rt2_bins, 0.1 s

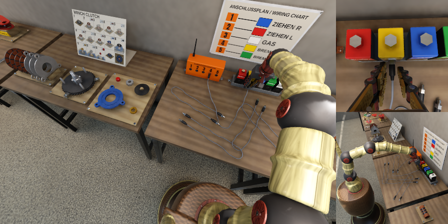R 792 -20 73, 34 3 -94, 7 -100 -1, 25. Base. Camera 42 217 740, 48 20 -85, 38 -93 0

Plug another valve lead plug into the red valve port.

0 127 128 132 128 128 128 207 128 128 128
